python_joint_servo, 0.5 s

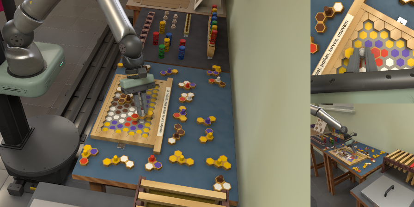R joints -20 39 -51 103 25 27 19, 589 -238 59, 27 -41 -87, -83 -56 1, 11. Torso joints 348. Base. Camera 700 -995 779, -7 74 -67, 99 14 6
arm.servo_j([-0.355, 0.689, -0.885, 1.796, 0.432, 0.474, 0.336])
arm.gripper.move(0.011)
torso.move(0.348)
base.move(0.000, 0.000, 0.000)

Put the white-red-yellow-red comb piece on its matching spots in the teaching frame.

arm.servo_j([-0.331, 0.711, -0.849, 1.812, 0.452, 0.429, 0.327])
arm.gripper.move(0.000)
